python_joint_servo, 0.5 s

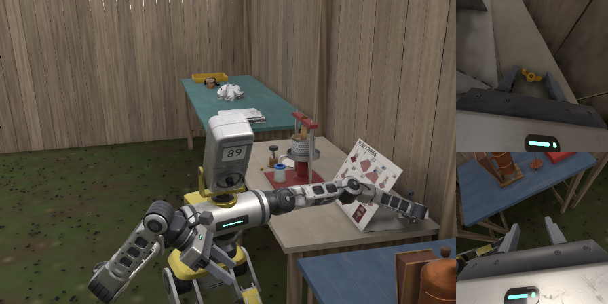R joints 88 48 -36 93 -78 95 -9, 477 -189 330, 38 65 -66, 87 -50 0, 52. L joints 33 89 -70 36 -124 71 105, 55 881 19, -66 57 -49, 65 76 1, 55. Torso joints 219. Base. Camera 1295 -572 946, -85 40 -33, 44 90 -3
right.servo_j([1.532, 0.830, -0.632, 1.618, -1.357, 1.651, -0.161])
right.gripper.move(0.052)
left.servo_j([0.572, 1.560, -1.223, 0.634, -2.162, 1.243, 1.841])
left.gripper.move(0.055)
torso.move(0.219)
base.move(0.000, 0.000, 0.000)

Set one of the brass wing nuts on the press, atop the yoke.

left.servo_j([0.567, 1.557, -1.226, 0.622, -2.150, 1.232, 1.835])
left.gripper.move(0.015)
